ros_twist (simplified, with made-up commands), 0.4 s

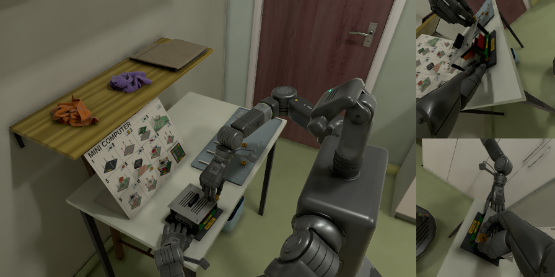R 387 -20 101, 0 0 -100, 12 99 0, 19, tips 15 29 125, 24 64 125, 6 62 126, -10 40 66, -21 39 59. L 426 194 -10, 20 0 -98, -35 93 -7, 30, tips 55 -104 74, 27 -143 97, 5 -153 102, -18 -145 97, -40 -123 85. Base. Camera 43 653 990, 37 -67 -64, -87 -49 0

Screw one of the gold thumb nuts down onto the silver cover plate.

right_twist: {linear: {x: 0.000, y: 0.000, z: -0.002}, angular: {x: 0.00, y: 0.00, z: -0.46}}
right_gripper: {position: 0.001}
right_thumb: {thumb_x: 0.003, thumb_y: 0.039, thumb_z: -0.009}
right_index: {index_x: -0.002, index_y: -0.017, index_z: -0.005}
right_middle: {middle_x: 0.000, middle_y: -0.008, middle_z: -0.006}
right_ring: {ring_x: 0.000, ring_y: 0.000, ring_z: -0.008}
right_little: {little_x: -0.001, little_y: 0.000, little_z: -0.005}
left_twist: {linear: {x: 0.000, y: 0.000, z: 0.000}, angular: {x: 0.00, y: 0.00, z: 0.00}}
left_gripper: {position: 0.015}
left_thumb: {thumb_x: 0.000, thumb_y: 0.000, thumb_z: 0.000}
left_index: {index_x: 0.000, index_y: 0.000, index_z: 0.000}
left_middle: {middle_x: 0.000, middle_y: 0.002, middle_z: 0.000}
left_ring: {ring_x: 0.000, ring_y: 0.000, ring_z: 0.000}
left_little: {little_x: 0.000, little_y: 0.000, little_z: 0.000}
cmd_vel: {linear: {x: 0.000, y: 0.000}, angular: {z: 0.000}}
